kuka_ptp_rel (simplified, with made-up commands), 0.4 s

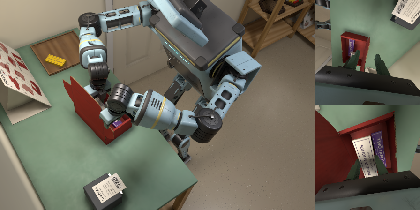R joints 109 26 -81 96 -99 95 -22, 523 -91 943, 8 1 -100, -100 -3 -8, 41. L joints 128 26 -85 78 -75 92 -30, 571 103 1080, 1 -20 -98, 100 10 0, 44. Torso joints 416. Base. Camera 934 648 2128, -43 -39 -81, -77 63 11

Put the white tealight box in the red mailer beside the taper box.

R: PTP_REL {A1 0.16, A2 -2.76, A3 -0.37, A4 -1.70, A5 -0.43, A6 -0.08, A7 -0.85}
R: GRIP(34.4)
L: PTP_REL {A1 -0.04, A2 0.08, A3 0.01, A4 -0.01, A5 0.01, A6 -0.01, A7 -0.10}
